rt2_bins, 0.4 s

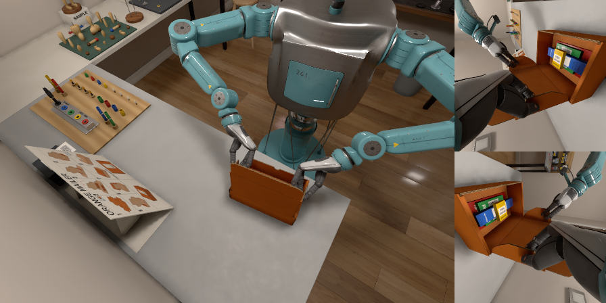R 595 -109 182, 77 0 -64, 0 100 0, 0, tips 15 37 124, 22 50 125, 4 52 124. L 595 107 182, 77 0 -64, 0 100 0, 0, tips 16 -38 124, 22 -50 126, 5 -52 125. Base. Camera 932 63 853, -47 -28 -83, -45 89 -5

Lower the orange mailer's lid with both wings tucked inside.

0 128 129 128 127 127 128 255 128 128 128 128 128 128 128 128 128 127 127 128 127 127 128 255 128 128 128 128 128 128 128 128 128 128 128 128
